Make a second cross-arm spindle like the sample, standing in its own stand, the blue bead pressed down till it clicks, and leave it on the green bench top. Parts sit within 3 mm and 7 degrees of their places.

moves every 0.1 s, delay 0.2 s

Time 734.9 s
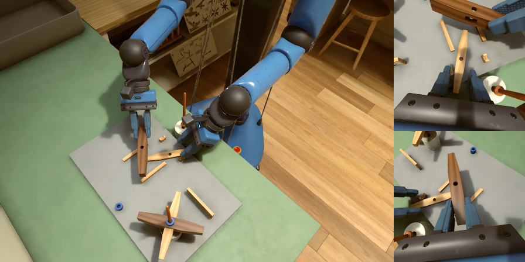C557 R467663352506577436400500491024e490620465 L496670346444582487477500597038e582622416

L502512500499500504500
L501510500
L500506500
hold
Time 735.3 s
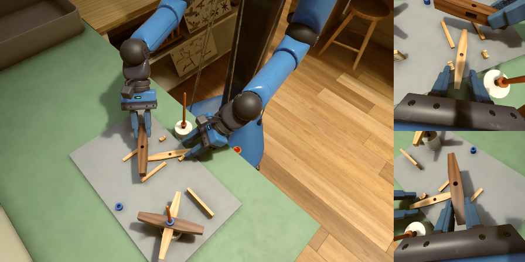C557 R467663352506577436400500491024e490620465 L499673347433573484477500597038e585622421

hold
hold
hold
L500500500500500500462
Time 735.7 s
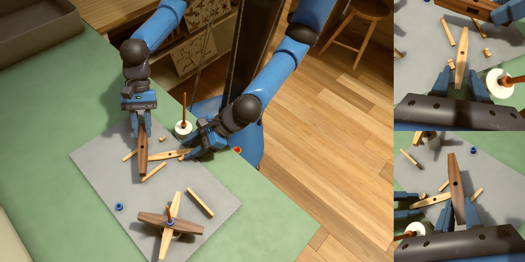C557 R467663352506577436400500491024e490620465 L499675347432572484477500597038e585622420

hold
hold
hold
hold
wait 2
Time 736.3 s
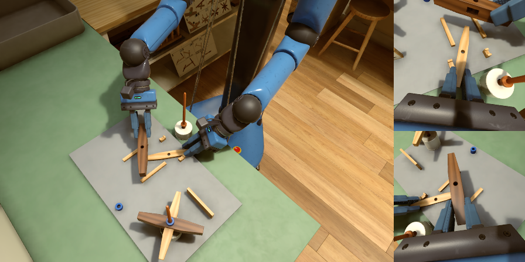C557 R467663352506577436400500491024e490620465 L499675347432572484477500597016e585622420

hold
L500497501
L501494501
L504490500500502500500
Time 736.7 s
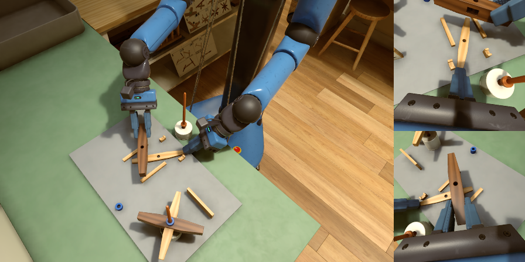C557 R467663352506577436400500491024e490620465 L498675347432572484477500597000e585622420

L510486498500504500500
L515484497500506500500
L519484496500508500500
L516483496500508500500
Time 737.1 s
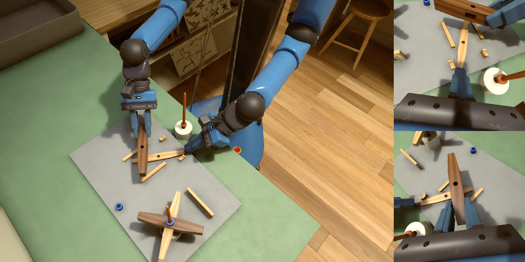C557 R467663352506577436400500491024e490620465 L501671347432572486480500598000e585622421

L508482497500505500500
L502484499
L498489500500501500500
L497495500
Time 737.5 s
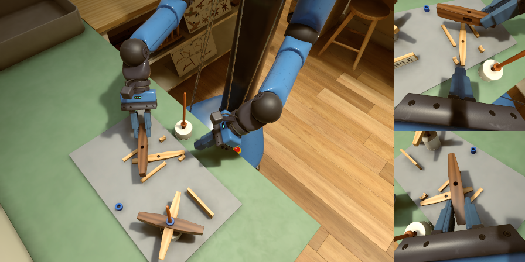C557 R467663352506577436400500491024e490620465 L507664345431572493490500599000e584622420

hold
L500500500
hold
hold
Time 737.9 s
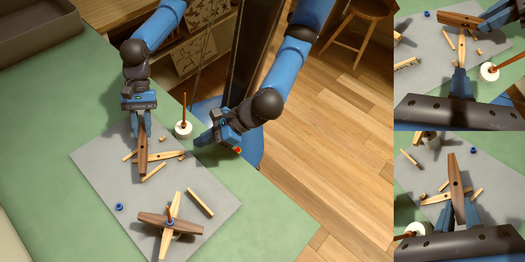C557 R467663352506577436400500491024e490620465 L506661345431572494491500600000e584622420

L495502500501499497530
L489504499501498494500
L481507498502497490500
L474511498503496486500
L469513498503495484500
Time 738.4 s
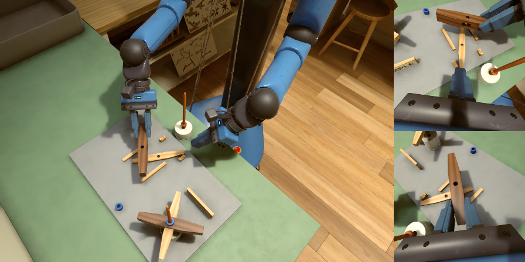C557 R467663352506577436400500491024e490620465 L505661345433574493490499599000e583622418

L469513497503494483500
L473514498502495485500
L479516499502497489500
L488517500501498493500
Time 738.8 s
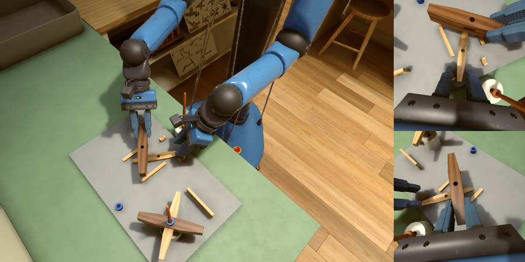C557 R467663352506577436400500491024e490620465 L491667344454588492482499598030e573620407

L495515500500499497500
L499511500
L500507500500500500500
hold
